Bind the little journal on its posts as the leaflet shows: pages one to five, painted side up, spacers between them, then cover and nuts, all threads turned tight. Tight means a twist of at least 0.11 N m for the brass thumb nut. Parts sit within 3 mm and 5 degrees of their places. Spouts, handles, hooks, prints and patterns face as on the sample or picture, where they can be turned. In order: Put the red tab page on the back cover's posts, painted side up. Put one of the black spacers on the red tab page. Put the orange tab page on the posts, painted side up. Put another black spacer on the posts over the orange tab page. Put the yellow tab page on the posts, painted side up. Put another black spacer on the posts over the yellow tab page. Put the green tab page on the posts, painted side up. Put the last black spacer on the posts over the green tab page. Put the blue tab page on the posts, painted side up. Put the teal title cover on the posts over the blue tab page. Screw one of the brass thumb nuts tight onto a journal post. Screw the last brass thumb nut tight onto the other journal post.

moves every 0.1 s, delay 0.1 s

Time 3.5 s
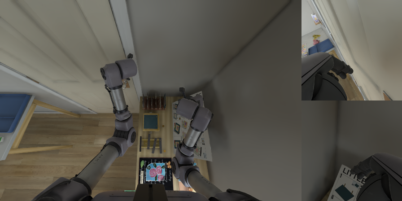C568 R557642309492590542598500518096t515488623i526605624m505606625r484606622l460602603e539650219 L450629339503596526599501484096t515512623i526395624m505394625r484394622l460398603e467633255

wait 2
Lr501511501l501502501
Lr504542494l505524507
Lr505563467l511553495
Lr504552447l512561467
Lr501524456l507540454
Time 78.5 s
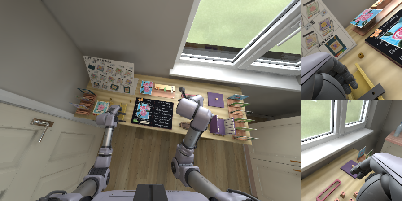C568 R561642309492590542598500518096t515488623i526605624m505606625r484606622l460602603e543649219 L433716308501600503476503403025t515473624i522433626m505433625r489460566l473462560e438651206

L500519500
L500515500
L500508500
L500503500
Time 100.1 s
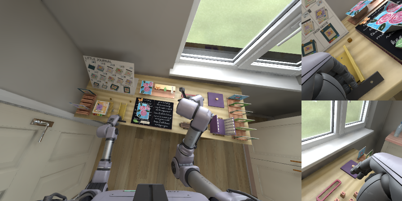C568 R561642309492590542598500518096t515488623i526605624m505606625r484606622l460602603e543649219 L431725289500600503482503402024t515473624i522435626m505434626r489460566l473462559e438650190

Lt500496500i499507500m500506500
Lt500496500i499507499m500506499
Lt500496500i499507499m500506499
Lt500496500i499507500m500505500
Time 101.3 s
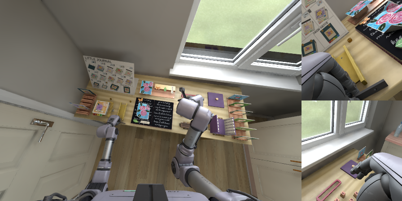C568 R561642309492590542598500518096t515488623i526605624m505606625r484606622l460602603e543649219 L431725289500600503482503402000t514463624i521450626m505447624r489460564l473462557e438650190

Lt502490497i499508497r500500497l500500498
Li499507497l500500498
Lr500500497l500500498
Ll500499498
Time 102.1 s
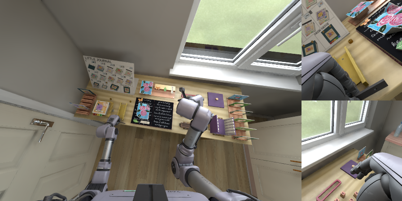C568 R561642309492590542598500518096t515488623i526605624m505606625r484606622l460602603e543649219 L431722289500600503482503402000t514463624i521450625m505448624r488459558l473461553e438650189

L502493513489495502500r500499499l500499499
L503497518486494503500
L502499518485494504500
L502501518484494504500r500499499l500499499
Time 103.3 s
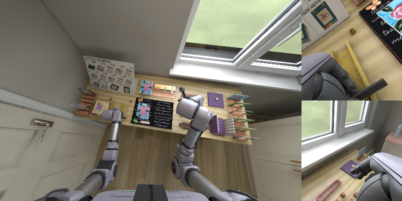C568 R561642309492590542598500518096t515488623i526605624m505606625r484606622l460602603e543649219 L433722299496595470497469405003t515465624i521448626m505446624r488457556l472460551e446652214

Lt500503500i500497500m500497500
Lt500506500i501493500m500493500r500501503l500501503
Lt500504500i501491500m500494501r500501505l501502505
Lm500495501r500501505l501503506
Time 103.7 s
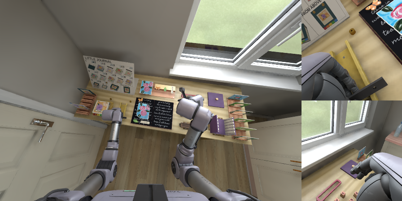C568 R561642309492590542598500518096t515488623i526605624m505606625r484606622l460602603e543649219 L433722299496595470497470405011t514469624i521444625m505442624r488458557l472460552e446652214

L500500500501501500500t501499500r500501506l500502505
L500500499506503499500t501503500i500495500m500495500r500501505l500500504
L500500498511505498500t500506500i501492500m500493500r500501504l500500502
L500501497514506497500t500507500i501492500m500492500
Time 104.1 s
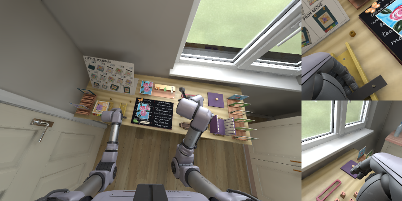C568 R561642309492590542598500518096t515488623i526605624m505606625r484606622l460602603e543649219 L433722300496597475494475403019t515471624i522437625m505437625r489459564l473462559e446652212

L500501498516506496500l500500501
L500501498515506496500
L500500498514506497500
L500500499509503498500
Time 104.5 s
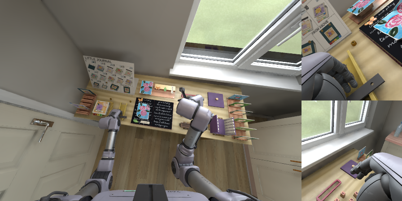C568 R561642309492590542598500518096t515488623i526605624m505606625r484606622l460602603e543649219 L433722300499600498484498401031t515476624i523430625m505430625r489460566l473462560e442652202

hold
hold
hold
L500503499500498500500t500498500i500502500m500502500
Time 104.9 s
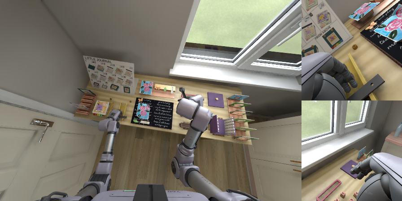C568 R561642309492590542598500518096t515488623i526605624m505606625r484606622l460602603e543649219 L433722300500600503482503402032t515477624i523430625m505430625r489460566l473462560e440651198

L502505499500496500500t500495500i500505500m500505500
Li499505500
L501502500500499500500t500496500i499506500m500505500
Lt500496500i499506500m500505500
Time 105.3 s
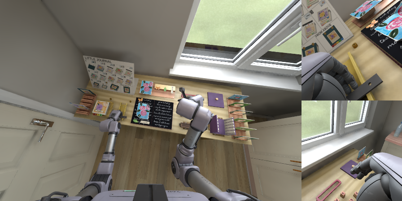C568 R561642309492590542598500518096t515488623i526605624m505606625r484606622l460602603e543649219 L434723299500600503486503401023t515472624i522435626m505434625r489460566l473462560e442651198

Li499506500m500505500
Lt500497500i499506500m500505500
Lt500501500i500501500m500505500
Lt500497499i500503499m500501499
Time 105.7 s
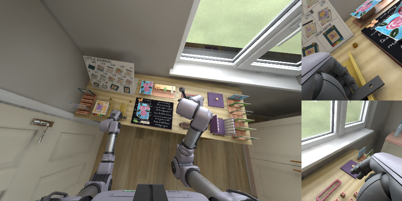C568 R561642309492590542598500518096t515488623i526605624m505606625r484606622l460602603e543649219 L434724299500600503486503401016t515471625i522440626m505439626r489460566l473462560e442651199

Lt501491498i500504498m500502498r500500499l500500498
Lt501487497i500505498m500502498r500500497
L500496500t501489497l500500497
L499477500i500506498m500504498r500500497
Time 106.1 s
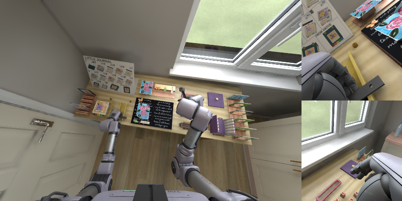C568 R561642309492590542598500518096t515488623i526605624m505606625r484606622l460602603e543649219 L434724299500600503486503401015t515470624i522440625m505439625r489460564l473462558e442651199

L497458502r500500497l500500498
L487456511l500500498
L476464520500501500500m500504499r500500497l500500498
L466477529500502500500
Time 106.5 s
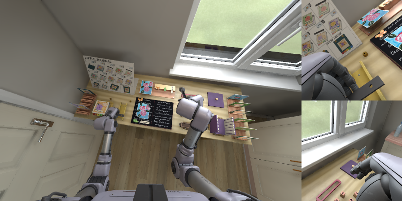C568 R561642309492590542598500518096t515488623i526605624m505606625r484606622l460602603e543649219 L430708302500600503486503401015t515470624i522440625m505440625r489460560l473462555e439651197

L462491532499502500500r500499497l500499498
L460497534500502500500
L459497535500502500500
L459498534500502500500r500499499l500499498
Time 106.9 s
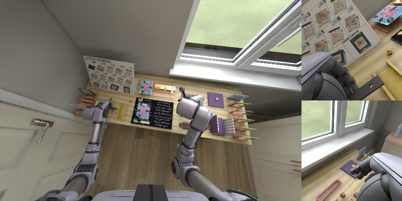C568 R561642309492590542598500518096t515488623i526605624m505606625r484606622l460602603e543649219 L413703316500600503483503402015t515470624i522440625m505440625r488459557l473461553e423648210

L460498534500502500500
L464502531
L471505525501501500500
L483505513
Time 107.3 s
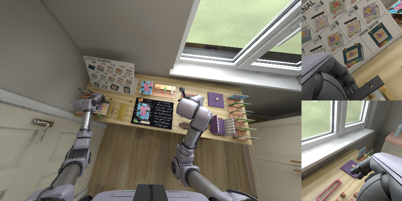C568 R561642310492590542598500518096t515488623i526605624m505606625r484606622l460602603e543649219 L396704330501600503480503402015t515470624i522440625m505440625r488458557l472461552e414642228

hold
hold
L501500500
L500500500
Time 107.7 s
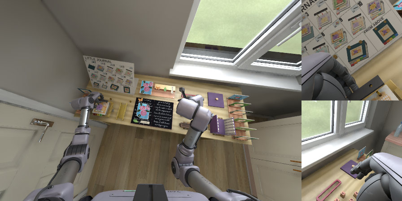C568 R561642309492590542598500518096t515488623i526605624m505606625r484606622l460602603e543649219 L394704332501600503480503402015t515470624i522440625m505440625r488458557l472461552e412640233

L500502499
L501505497500499500500
L501505497
L500505497499499500500
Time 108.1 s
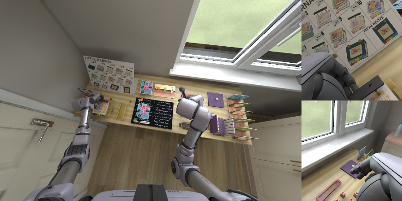C568 R561642309492590542598500518096t515488623i526605624m505606625r484606622l460602603e543649219 L394706332501600503480503402015t515470624i522440625m505440625r488458557l472461552e413640233

L500505497499499499500
L501504498500499499500
L500503499
L500503500
